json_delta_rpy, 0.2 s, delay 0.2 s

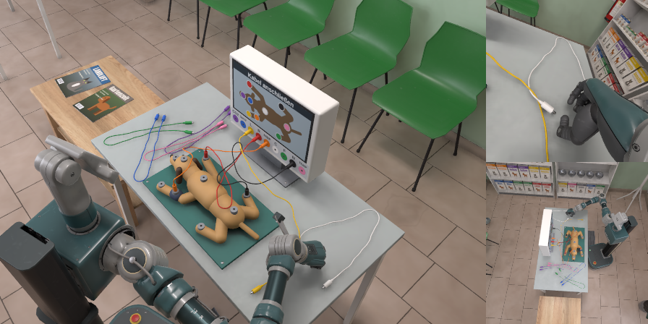R 418 -472 31, 11 13 -99, 74 -68 -1, 13, tips 18 27 107, 18 67 108, 6 43 74, -10 40 66, -22 39 59. Base. Camera -258 -639 1209, 58 34 -74, 51 -86 0

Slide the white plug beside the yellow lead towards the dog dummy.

{"arm": {"position": {"x": 8.1, "y": 7.8, "z": -13.8}, "rotation": {"roll": -0.2, "pitch": 0.1, "yaw": -0.4}}}
